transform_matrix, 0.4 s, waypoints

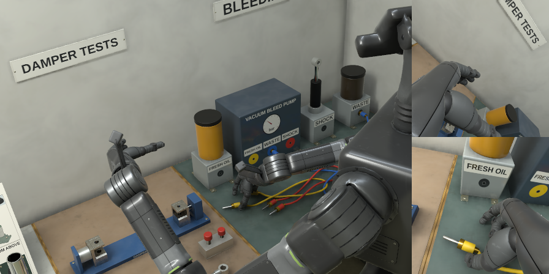R 536 -172 15, 26 32 -91, 78 -63 0, 38, tips 16 12 125, 15 86 126, 7 44 70, -10 41 62, -21 40 56. L 589 142 387, 14 -97 -17, -96 -18 21, 96, tips 15 12 123, 21 -106 124, 4 -106 125, -13 -107 122, -28 -104 102. Base. Camera -273 889 1124, 55 -63 -54, -79 -61 -8
right matrix: 0.573 0.778 0.257 0.536 0.710 -0.628 0.317 -0.172 0.408 0.001 -0.913 0.015; gripper: 0.038; thumb: 0.016 0.012 0.125; index: 0.015 0.086 0.126; middle: 0.007 0.044 0.070; ring: -0.010 0.041 0.062; little: -0.021 0.040 0.056
left matrix: 0.234 -0.962 0.141 0.589 -0.137 -0.176 -0.975 0.142 0.962 0.209 -0.173 0.387; gripper: 0.096; thumb: 0.015 0.012 0.123; index: 0.021 -0.106 0.124; middle: 0.004 -0.106 0.125; ring: -0.013 -0.107 0.122; little: -0.028 -0.104 0.102
base: 0.000 0.000 0.000

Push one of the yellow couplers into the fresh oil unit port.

right matrix: 0.575 0.778 0.253 0.538 0.710 -0.628 0.318 -0.174 0.406 -0.004 -0.914 0.016; gripper: 0.047; thumb: 0.016 0.005 0.125; index: 0.015 0.090 0.125; middle: 0.007 0.044 0.067; ring: -0.010 0.042 0.061; little: -0.021 0.040 0.054
left matrix: 0.233 -0.962 0.141 0.589 -0.138 -0.176 -0.975 0.142 0.963 0.208 -0.174 0.387
